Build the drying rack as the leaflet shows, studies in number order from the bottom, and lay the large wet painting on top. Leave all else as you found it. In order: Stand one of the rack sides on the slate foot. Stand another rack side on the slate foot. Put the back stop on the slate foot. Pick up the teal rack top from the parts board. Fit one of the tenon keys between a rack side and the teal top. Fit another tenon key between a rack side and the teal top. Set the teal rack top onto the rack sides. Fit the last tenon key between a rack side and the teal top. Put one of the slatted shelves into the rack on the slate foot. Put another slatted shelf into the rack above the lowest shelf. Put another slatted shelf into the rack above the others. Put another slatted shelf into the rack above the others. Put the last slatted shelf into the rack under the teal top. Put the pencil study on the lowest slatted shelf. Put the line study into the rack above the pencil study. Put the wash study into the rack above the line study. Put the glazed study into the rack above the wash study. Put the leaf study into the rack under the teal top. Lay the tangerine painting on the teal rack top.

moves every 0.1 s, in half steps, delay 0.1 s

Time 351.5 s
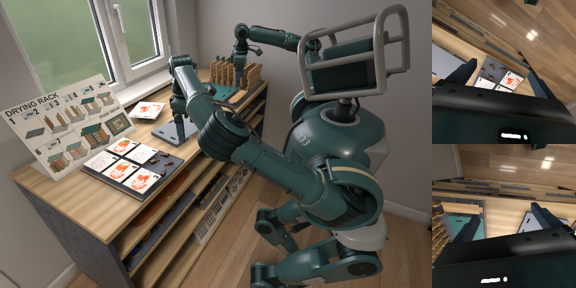C537 R526610523499600500479500402110e600572518 L475610415500600500480500402110e504567347

hold
R500498500 L500498500
R500490500e500490500 L500490500e500490500
R500478500e500478500 L500478500e500478500
R500468500e500468500 L500468500e500466500
R500460500e500460500 L500460500e500460500
R500452500e499454499 L500452500e501456501
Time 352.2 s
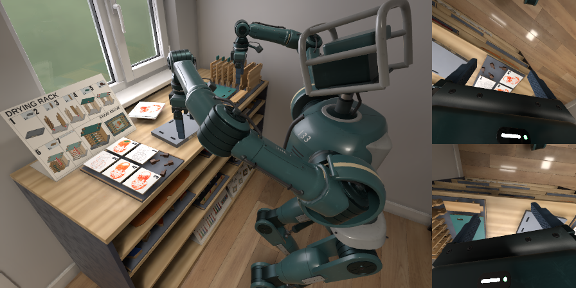C537 R526606523499600500479500402110e600568518 L475606415500600500480500402110e504563347

R500446500e498452496 L500446500e503456503
R500456500e499458499 L500456500e501460501
R500462500e500462500 L500462500e500462500
R500466500e501464501 L500466500e499462499
R500460500e500460500 L500460500e499460499
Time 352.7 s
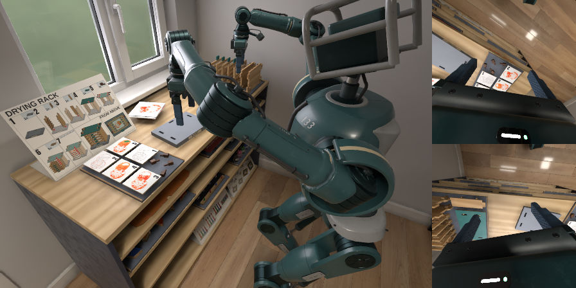C537 R526593523499600500479500402110e599556518 L475593415500600500480500402110e504552347

R500458500e500458500 L500458500e500458500
R500460500e500460500 L500460500e500460500
R500460500e500460500 L500460500e500460500
R500460500e500460500 L500460500e500460500
R500462500e500460500 L500460500e500460500
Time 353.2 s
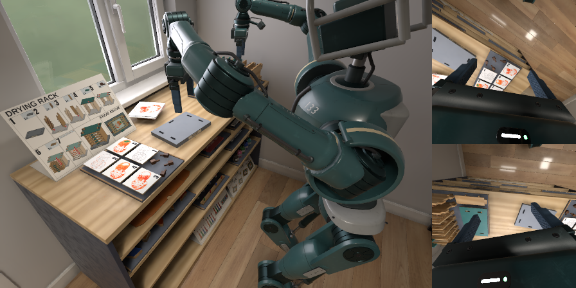C537 R526582523499600500479500402110e599545518 L475582415500600500480500402110e504541347

R500460500e500460500 L500460500e500460500
R500458500e500460500 L500458500e500460500
R500460500e500460500 L500460500e500460500
R500464500e500462500 L500464500e500462500
R500462500e500462500 L500464500e500462500
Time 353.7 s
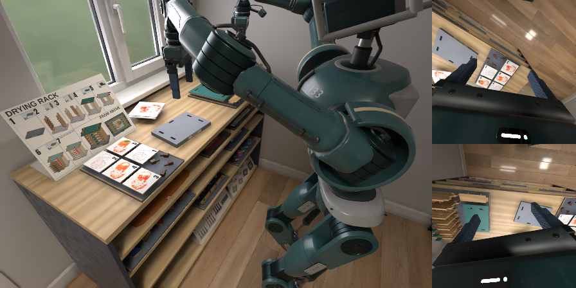C537 R526571523499600500479500402110e599534518 L475571415500600500480500402110e504530347

R500460500e500460500 L500460500e500460500
R500462500e500460500 L500460500e500460500
R500462500e500460500 L500462500e499460499
R500462500e501462501 L500464500e499460499
R500464500e500462503 L500466500e499460499
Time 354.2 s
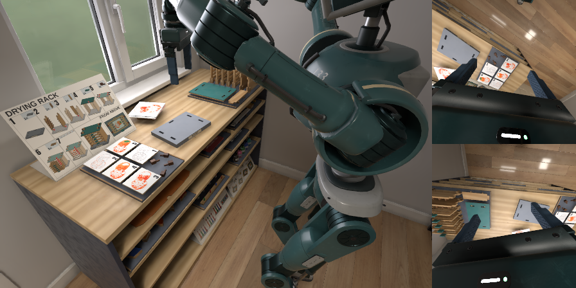C537 R526561523499600500479500402110e599524518 L475561415500600500480500402110e504519347

R500472500e502468504 L500472500e497466497
R500484500e501480501 L500484500e499480499
hold
hold
hold
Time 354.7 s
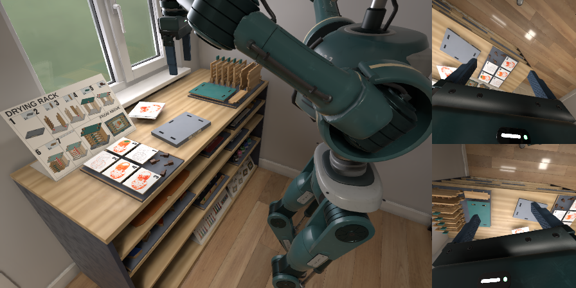C537 R526555523499600500479500402110e600517518 L475555415500600500480500402110e504512347

hold
hold
R502514504499508501460 L497506492500490500460
R503530511497518500460 L493516480501476499460
R505554521494530500460 L490528467504456498460
R509574529492544503460 L487536455506438497460
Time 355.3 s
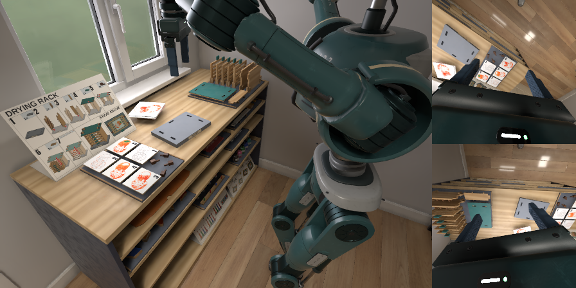C537 R527558524499600500473499404097e600519519 L474556413500600500488500401096e503513344

R512594538487560505460 L486538453505422494460
R513604542485568505463 L489534458504414493460e502498453
R509596535486562504500e522586517 L493524472503422494465
R504578525487552502500e516530503 L496512483503436494500
R504568525487550502500 L498510487501442493500
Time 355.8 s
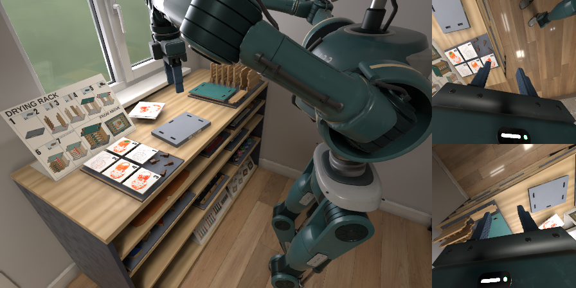C537 R529580533493599490433488427056e606540525 L472565403503600505548503413055e503513332

R506578532487560499500 L499510486500432492500
R503596541487572494500 L501512487501418490500
R496602543485574487500 L499512489501408487500
R493592540485568481500 L501512487499406486500e511486488
R492574533488556481500 L499512486498406485500e512484489
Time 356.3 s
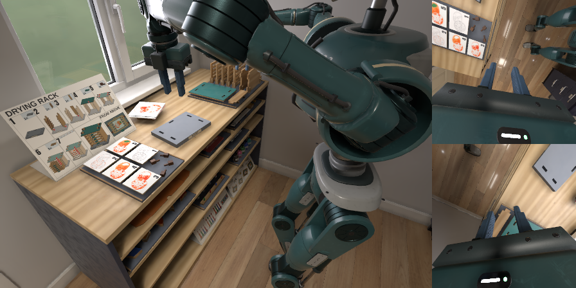C537 R530602542488598483404484477042e606545526 L471568399506599509592498461034e504512328

R494556524491542483500 L501510487498406485500e512486489
R495536514495528487500e472552499 L499510489498406485500e511488491
R496522510497518492500 L501510490496408483500e511486494
R497510506 L501508493496408480500e510486498
L500506497496408480500e502498491
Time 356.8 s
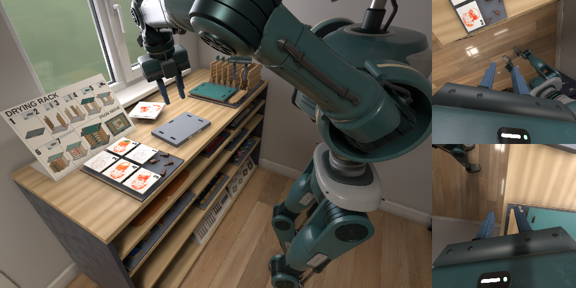C537 R528619549494597477402499521042e598565526 L472572396510598515583483553034e507508325

R500500500500500500500 L500506497495408479500
L500506494493408478500e497508489
L498506496492408476500e495512487
L500506497492408476500e495512487
L500506497490410475500e497510489
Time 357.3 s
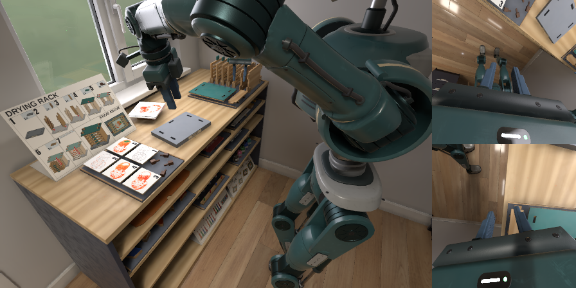C537 R528620549494597477402499521042e597565526 L472573395515597521510478597034e507509323

L503506497490412475500e497508489
L500506497492418476500
L500504497493428478500e497508489
L500502497493442480500
R500500500 L500504497495458485500
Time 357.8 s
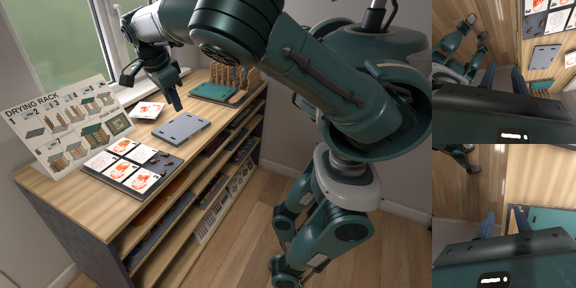C537 R528619549494597477402499521042e597565526 L472575394518595526441490580034e506511320

L500502500495470490500
L501500501497482494500e497506497
L501500501498490496500
hold
L499500499500500500500
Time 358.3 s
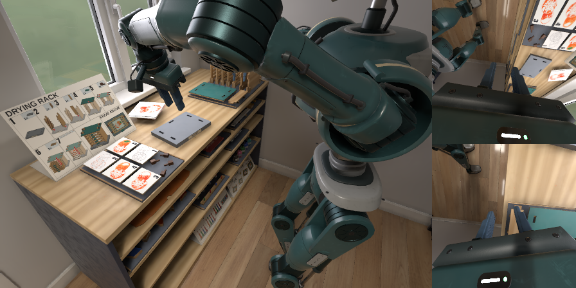C537 R528619549494597477402499521042e597565526 L472575394519594528418500558034e506512319

hold
hold
B501498498
B505494494
B510488490
B514482485
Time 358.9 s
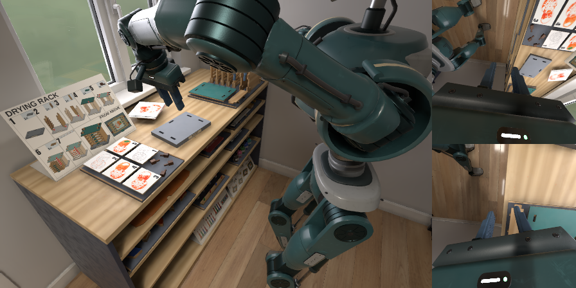C537 R529619550494597477402499522042e598565527 L471575395520594528418500558034e505512321

B518477480
B521473475
B524469472
B526466470
B528464469
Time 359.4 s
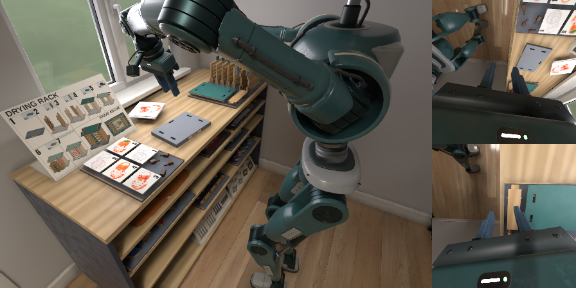C537 R534619567492597477404499529042e602565541 L466575416522594526422500563034e493512343

B528463467
B528463467
B528464468
B527465470
B524468471
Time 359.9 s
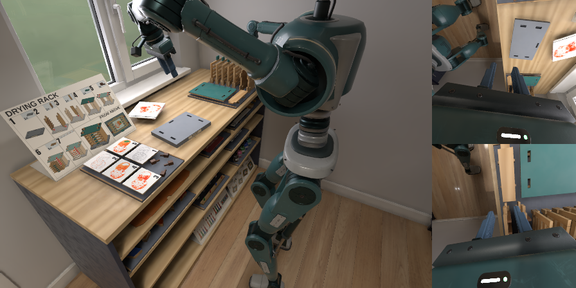C537 R546619598489597478409499541042e610565562 L459575458525594523431500573034e477512378

B522471474
B519476478
B516480483
B511486487
B506492492
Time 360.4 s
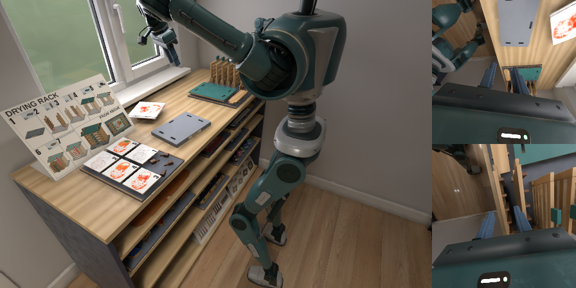C537 R558620619488597479413499549042e617565577 L458575487527594521438501579034e469512406

hold
hold
hold
hold
hold
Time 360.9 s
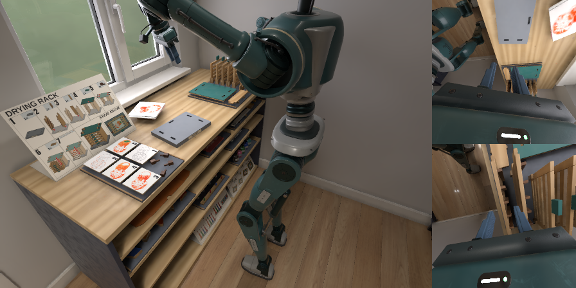C537 R560619621487597480414499550042e619565578 L458575491527594520439500580034e468512410

hold
hold
R500506500
R500516503
R500528503
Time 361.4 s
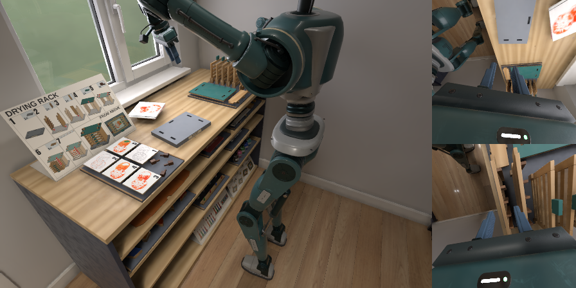C537 R560620621487597480414499550042e619565578 L458575491527594520439500580034e468512410

R500538506
R500546506
R500548506
R500544503
R500536503
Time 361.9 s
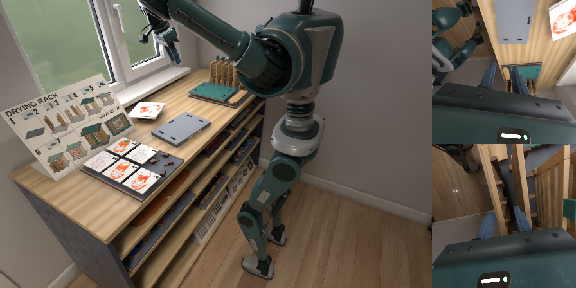C537 R560631623487597479414500550042e617570578 L458575491527594520439500580034e468512410

R499524501
R500512500
R500506500
R500502500
hold
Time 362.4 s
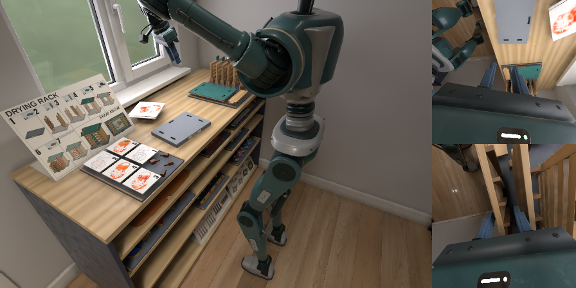C537 R560636623487597479414499550042e615573578 L458575491527594520439500580034e468512410

hold
R500500500500500500460
R500500500500500500460
R500500500500500500463
hold
hold
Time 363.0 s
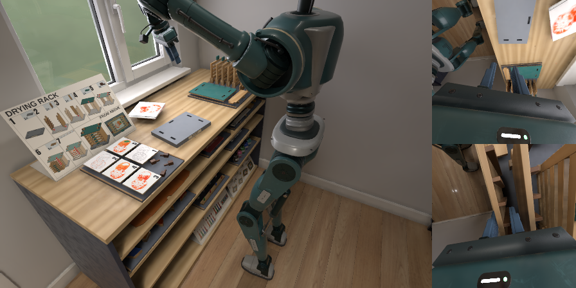C537 R560636623487597480414499550024e616573578 L458575491527594520439500580034e468512410

hold
R500496500
R500490500
R500476500
R500460500
R498446496
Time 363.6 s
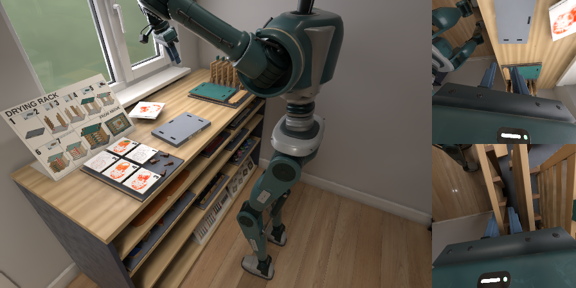C537 R560634623487597480414499550020e616572578 L458575491527594520439500580034e468512410

R497442489497496500500
R494446471496486502500
R489456447494476503500
R484464423495464506500
R480472400492454509500
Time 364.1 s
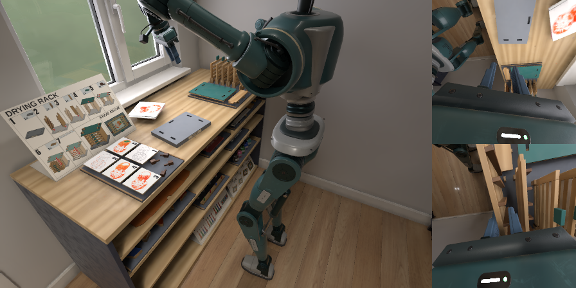C537 R559621618488597477410499544020e619565578 L458575491527594520439500580034e468512410

R476478389492448509500
R474478382495446509500
R473478384499444510500
R472480388504444514500
R462484396507444520500
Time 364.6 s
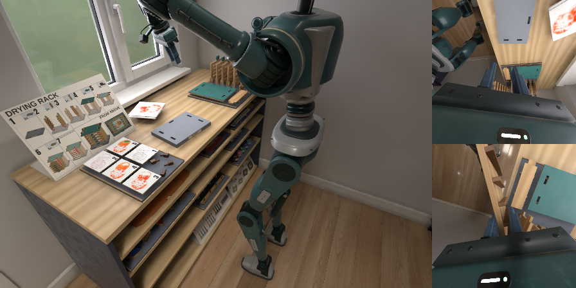C537 R553615591494595470400494501020e624554577 L458575491527594520439500580034e468512410

R450488409508444526500
R434492424510442536500
R419496437512440543500
R410498445511438548500
R407498448511438550500e463570502
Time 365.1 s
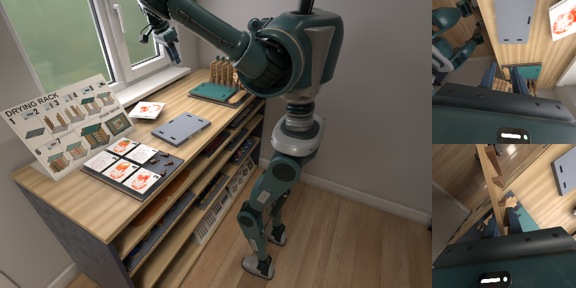C537 R537612565484595475422472444020e621563578 L458575491527594520439500580034e468512410

R407498448511438553500
R408496446513438555500
R408496444514438553500
R409494439517440553500
R413494432518444554500
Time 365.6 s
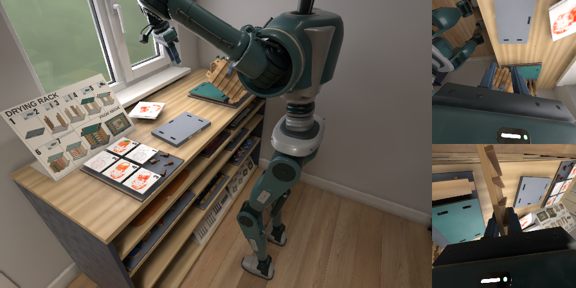C537 R512611550456584467485458411020e609582577 L458575491527594520439500580034e468512410

R417492428520446556500
R424490426521452554500
R433490428519458550500
R447492436516466542500
R459494450513474533500
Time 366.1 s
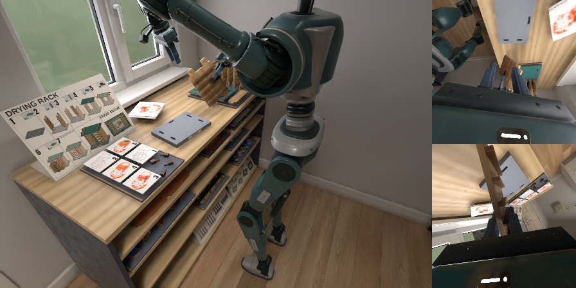C537 R491609531438565456544483412020e595597571 L458575491527594520439500580034e468512410

R471496466510482522500
R482498478506488514500
R490498491503494508500
hold
hold
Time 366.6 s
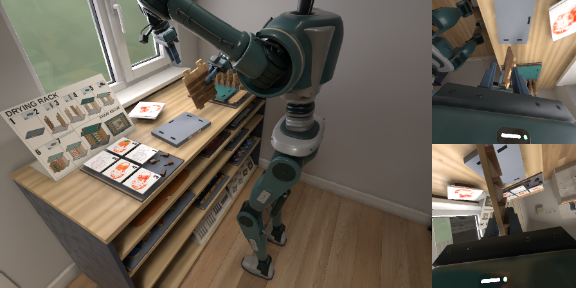C537 R484608522434556451560500420020e589602568 L458575491527594520439500580034e468512410

hold
L506504511
L513510525
L523518546
L533524562
R500498500499500501500 L542532573501498499500
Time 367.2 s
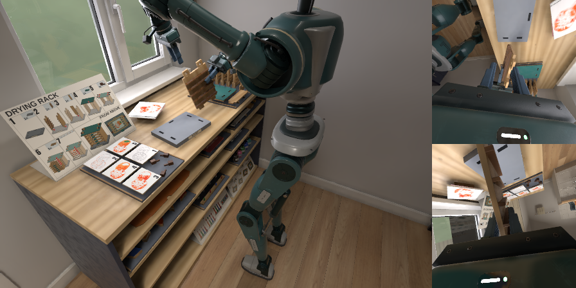C537 R484608522434556451560500420020e589602568 L461577496527594520439500580034e468512414

L542538573
L537544561
L529546545
L521546527
L516546515
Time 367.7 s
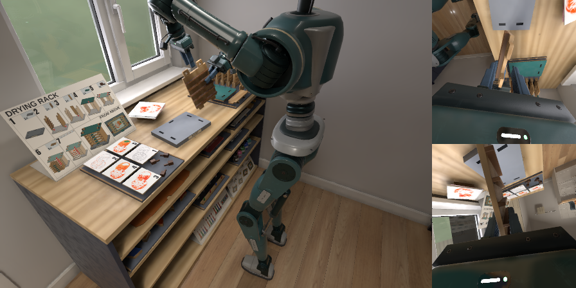C537 R484608522434556451560500420020e589602567 L470587512528594521439501579034e469517430

L513540509
L510532507
L506520505
L503512503
hold
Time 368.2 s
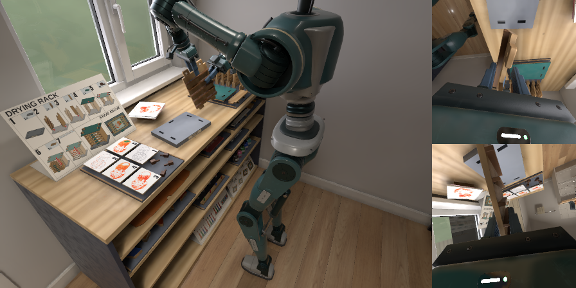C537 R484608522433556451560500420020e589602567 L474597516528594521439501579034e469521434

L500502500
hold
hold
L500498500500500500466
hold
hold
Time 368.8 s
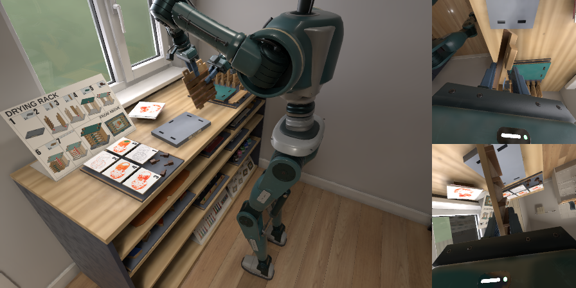C537 R484608522433556451560500420020e589602567 L474598516528594521439500579033e468521435

L500500500
hold
hold
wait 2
R501500499500500500522
hold
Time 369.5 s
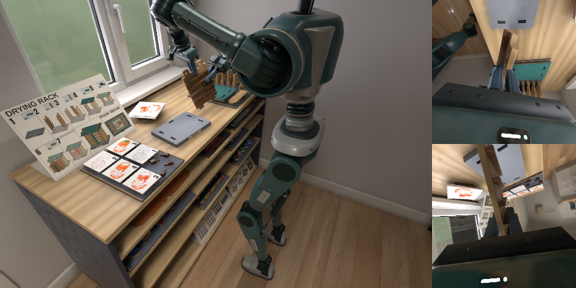C537 R483608522433556451560500420020e589602567 L474598516528594521439501579008e468521435

hold
hold
hold
hold
R503498503
R509494508
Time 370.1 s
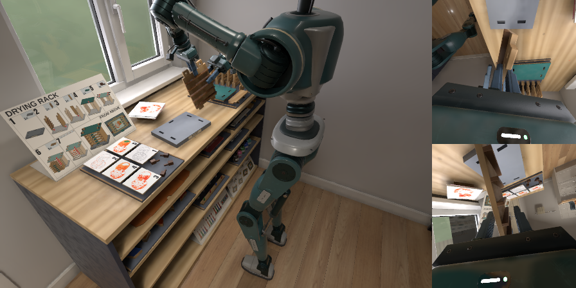C537 R484608522433556451560500420042e589602567 L474598516527594521439500579008e469521435

R518484513
R528476520
R540472531499502499500
R546470542495506493500 L499500499501504501500
R549478553488512484500 L497500497504514504500
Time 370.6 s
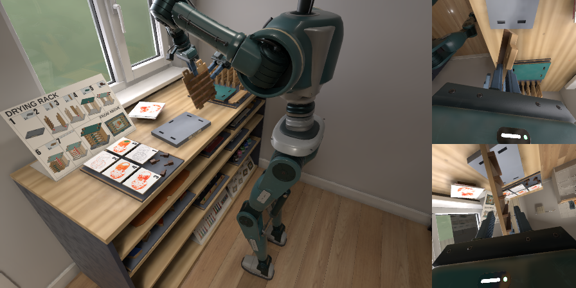C537 R490604527433556451559500419042e595598571 L474598516528594521439500579008e469521435

R551492565480522471500 L495500493507528507500
R553504581473534459500 L491502489512546511500
R554514592465544449500 L487502485515564516500
R554520595463550445500 L485504481515576519500
R556524599465554444500 L482504481517584520500e489514485
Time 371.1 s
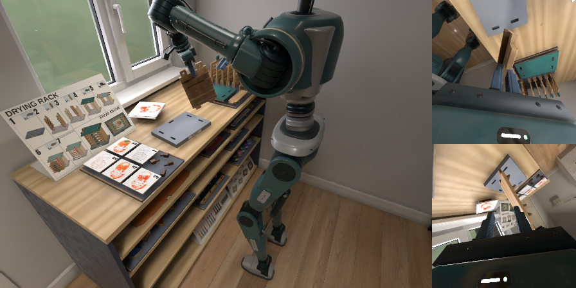C537 R504602546439565454533468411042e610584576 L472599514526595520469489594008e466524432

R556524599468556446500 L482504481518588519500e489514485
R556524599469558448500 L482504481518588519500
R554522598472560448500 L482504478517588520500
R554522601475562447500 L482506478514590521500
R556522599478564450500 L482504481514588518500
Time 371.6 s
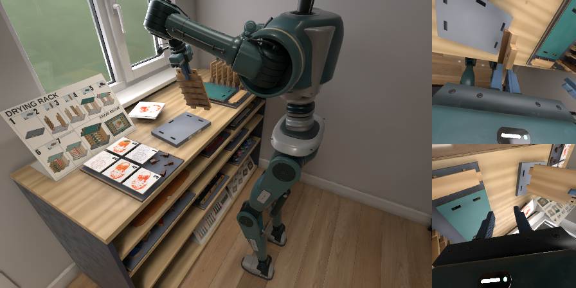C537 R518608573453579461463442427042e617572578 L467600508521597515549476584008e463528428

R556522599481566453500 L482504481512590516500
R554522601484568453500 L481502480512590516500
R553522599485570454500 L482500478512588516500
R554522598488570457500 L482500478512588516500e495502482
R553522597491570459500 L482500478511590515500
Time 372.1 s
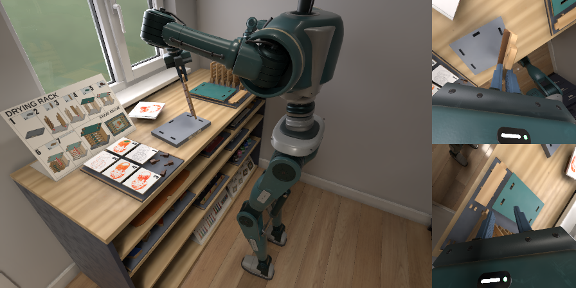C537 R533614600469590469410462479042e615570579 L462601503516598510597483517008e461533424

R550520591494568462500 L485498478509590514500
R544518583498562466500 L483498477506590511500
R536514568500550473500 L482498475505590510500
R530512554500540479500 L480500474505592510500
R517508537501528484500 L476504470503592511500
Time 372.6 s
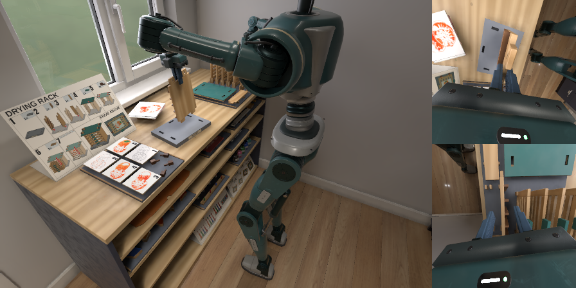C537 R545618621482596477406491533042e607572581 L458601497511599507583495445008e459535419

R511504524502518491500 L470508465503592511500e496504478
R505502513501508496500 L466514461502592510500
L462516455502592510500
R500500503501500499500 L460520455500590508500
R500500500 L460520455500586508500
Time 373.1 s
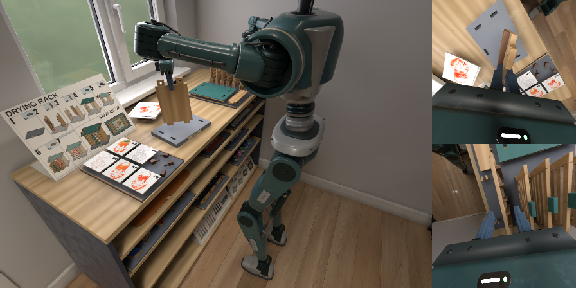C537 R549619629487597479414500551042e602572581 L450604488505600502513502401008e458538412

L466518461499576507500
L472512469499562504500
L481508480499544504500
L488506486500528503500
L495502493500514500500
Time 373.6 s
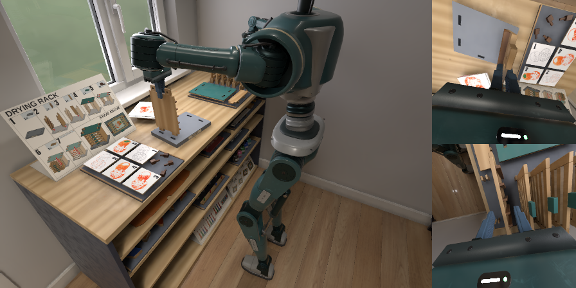C537 R549620629488597480414500551042e603572581 L441609477500600500445500417008e457542405

hold
hold
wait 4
L500496500
hold
hold
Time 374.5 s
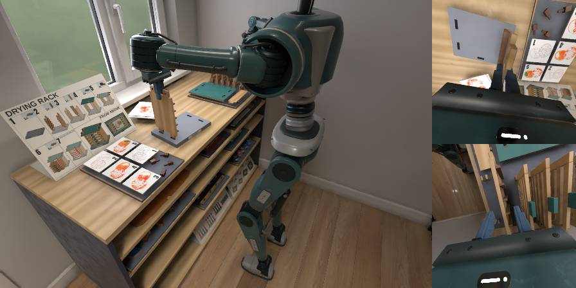C537 R549620629488597480414500551042e603572581 L440609476500600500440500420008e457542404

hold
L500500500
L500502500
L500506500
L500508500e500496503
L500510500
L500508500
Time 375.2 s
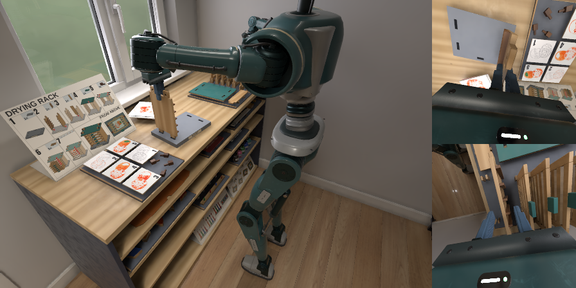C537 R549619629488597480414500551042e603572581 L440610476500600500440500420008e457542405

L500510500
L500508500
L500510500500500500500
L500510500
L500510500
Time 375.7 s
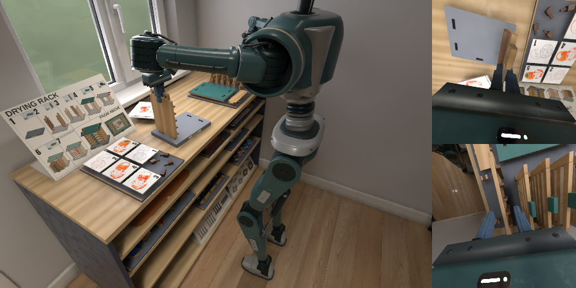C537 R549620629488597480414500551042e603572581 L440613476500600500440500420008e457543405

L500510500
L500508500
L501506499
hold
L500504500
